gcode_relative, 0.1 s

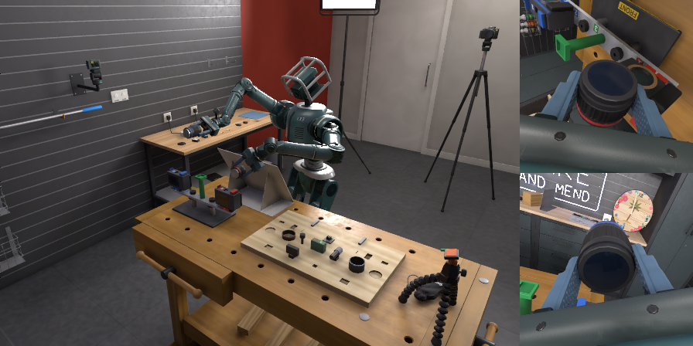R 696 -67 391, 93 37 -1, 32 -81 50, 57. L 610 242 255, 54 -50 -68, -27 66 -70, 57. Base. Camera 1349 1716 969, -46 -79 -40, -86 50 -1

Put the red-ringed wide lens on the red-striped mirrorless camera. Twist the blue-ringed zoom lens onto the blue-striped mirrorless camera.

T1 G91 G1 X-9.8 Y-12.5 Z-0.6 A0.0 B0.0 C0.0 S47.2
T2 G91 G1 X0.0 Y1.3 Z-15.4 A1.5 B3.1 C-0.3 S46.8
